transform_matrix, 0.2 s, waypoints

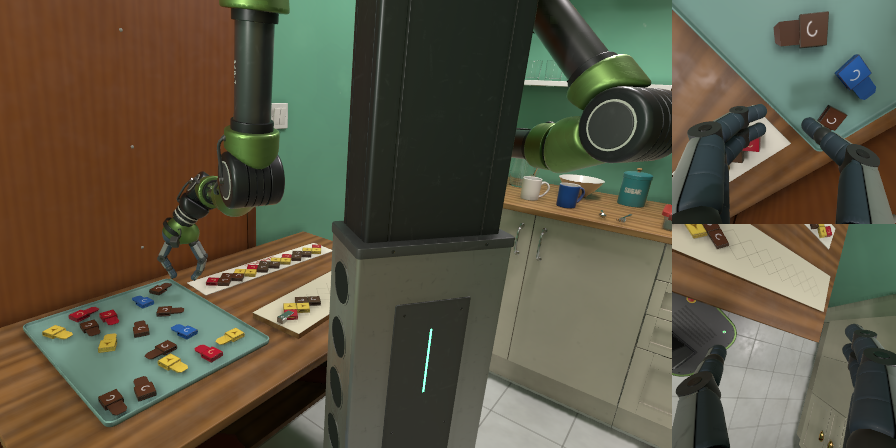R 202 -178 244, 56 0 -83, 72 -49 48, 126, tips 0 -75 146, 12 74 147, -12 74 147. L 445 363 69, -1 -1 -100, 27 96 -2, 38, tips 0 28 145, 12 -27 147, -12 -27 147. Base. Camera -675 320 570, 90 -30 -31, -30 -95 5
right matrix: 0.408 0.722 0.559 0.202 0.869 -0.494 0.004 -0.178 0.279 0.484 -0.829 0.244; gripper: 0.126; thumb: 0.000 -0.075 0.146; index: 0.012 0.074 0.147; middle: -0.012 0.074 0.147
left matrix: -0.964 0.266 -0.011 0.445 0.266 0.964 -0.014 0.363 0.007 -0.016 -1.000 0.069; gripper: 0.038; thumb: 0.000 0.028 0.145; index: 0.012 -0.027 0.147; middle: -0.012 -0.027 0.147
base: 0.000 0.000 0.000

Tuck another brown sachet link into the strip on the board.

right matrix: 0.408 0.722 0.559 0.202 0.869 -0.495 0.004 -0.178 0.279 0.484 -0.829 0.244
left matrix: -0.858 0.514 0.002 0.468 0.514 0.858 0.000 0.415 -0.002 0.001 -1.000 0.066; thumb: 0.000 0.029 0.145; index: 0.012 -0.028 0.147
